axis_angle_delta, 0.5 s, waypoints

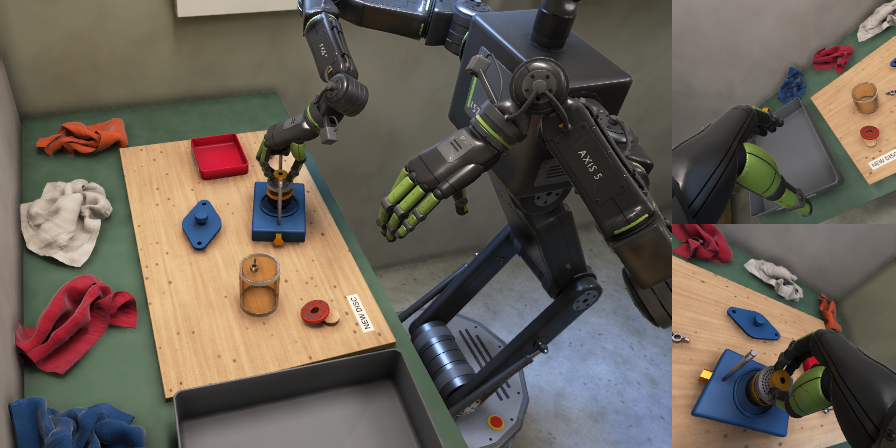R 472 -116 135, 4 -2 -100, 90 -43 4, 21, tips 17 29 124, 24 65 125, 6 66 126, -10 40 63, -21 39 57. L 400 303 372, 0 0 -100, -100 0 0, 96, tips 15 12 123, 21 -106 124, 4 -106 125, -13 -107 122, -28 -104 102. Base. Camera 778 849 926, -31 -67 -67, -94 34 9

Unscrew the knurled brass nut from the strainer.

right position: -0.2 -0.2 -0.1; rotation: 0.01 0.00 1.00 53.3; gripper: 0.6; thumb: 0.0 2.7 -1.0; index: -0.2 -1.3 -0.4; middle: 0.0 -1.5 -0.6; ring: 0.0 0.0 -0.5; little: 0.0 0.0 -0.3
left position: 0.0 -0.1 0.0
base: 0.0 0.0 0.0
